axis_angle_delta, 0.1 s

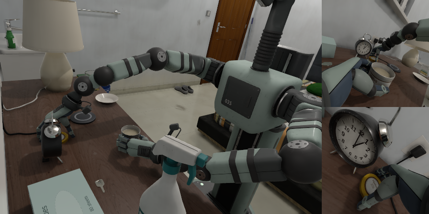R 741 -237 813, 1 10 -99, 98 -19 -1, 81, tips 13 -10 103, 18 88 104, 3 89 105, -11 90 102. L 537 -89 854, -18 -94 -28, -97 21 -8, 55, tips 13 -6 105, 17 -74 105, 3 -73 105, -10 -72 102. Camera 837 438 1281, -55 -71 -44, -82 55 14

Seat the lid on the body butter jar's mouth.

right position: -0.1 0.0 -0.2; rotation: 0.37 0.92 0.11 0.2; gripper: 7.8; thumb: 0.0 0.7 0.2; index: 0.0 -0.5 0.1; middle: 0.0 -0.2 0.0; ring: 0.0 -0.7 0.0
left position: 0.0 0.0 0.0; gripper: 4.0; thumb: 0.4 -4.6 -1.5; index: -0.1 3.0 -0.5; middle: 0.0 1.6 -0.3; ring: 0.0 0.5 0.0
